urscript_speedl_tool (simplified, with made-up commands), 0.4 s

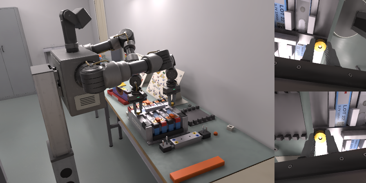R 186 601 1307, 0 100 0, -85 0 -53, 25. L -40 602 1218, 0 100 0, -94 0 -35, 25. Base. Camera 726, -3 36 93, 100 8 0

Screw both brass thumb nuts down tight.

right: speedl(in_tool([0.001, 0.001, 0.000, 0.00, 0.00, 2.08]), a=5)
right: rq_move(227)
left: speedl(in_tool([0.001, 0.000, 0.000, 0.00, 0.00, 2.09]), a=5)
left: rq_move(227)
set_base([0.000, 0.000, 0.000])
